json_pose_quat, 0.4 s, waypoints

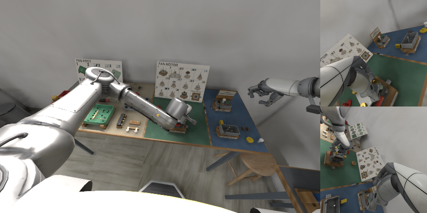R 538 -390 328, 27 -8 -96, 71 68 14, 12, tips 16 30 123, 18 71 124, 6 47 80, -11 43 71. L 521 -92 137, 1 -1 -100, -88 47 -2, 5, tips 17 -36 122, 19 -66 123, 7 -48 70, -11 -45 62. Base. Head 7 49. Camera 133 7 683, 65 9 -75, 13 -99 0
{"right": {"position": [0.538, -0.390, 0.328], "rotation": [0.138, 0.396, 0.907, 0.019], "gripper": 0.012, "thumb": [0.016, 0.030, 0.123], "index": [0.018, 0.071, 0.124], "middle": [0.006, 0.047, 0.080], "ring": [-0.011, 0.043, 0.071]}, "left": {"position": [0.521, -0.092, 0.137], "rotation": [0.003, -0.515, 0.857, -0.008], "gripper": 0.005, "thumb": [0.017, -0.036, 0.122], "index": [0.019, -0.066, 0.123], "middle": [0.007, -0.048, 0.070], "ring": [-0.011, -0.045, 0.062]}, "base": [0.000, 0.000, 0.000], "head": [0.129, 0.850]}

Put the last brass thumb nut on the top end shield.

{"right": {"thumb": [0.017, 0.030, 0.123], "index": [0.018, 0.071, 0.123]}, "left": {"position": [0.522, -0.090, 0.132], "gripper": 0.000, "thumb": [0.017, -0.040, 0.121], "index": [0.019, -0.062, 0.122]}}
